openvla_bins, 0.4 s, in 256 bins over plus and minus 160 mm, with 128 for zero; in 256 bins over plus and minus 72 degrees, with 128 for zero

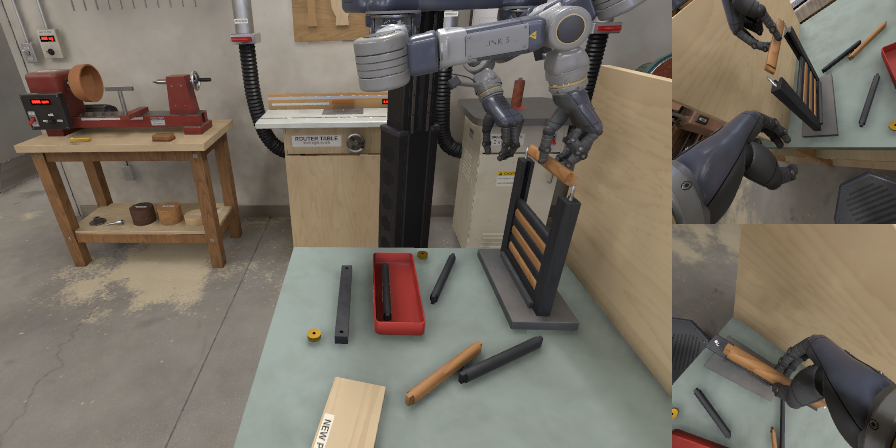R 422 -125 782, -31 83 46, 95 30 8, 12, tips 15 31 124, 24 58 125, 6 58 125, -10 42 56, -22 41 51. L 409 -183 1028, 3 88 47, -44 -41 80, 33, tips 15 -23 124, 23 -71 125, 6 -70 125, -10 -41 66, -22 -39 59. Base. Camera 578, -3 -88 -47

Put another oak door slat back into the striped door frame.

128 132 130 128 128 128 0 128 128 128 128 128 128 128 128 128 128 128 128 128 128 128 128 128 128 128 128 128 89 128 128 128 128 128 128 128 128 128 128 128 128 128 128 128 128 128 128
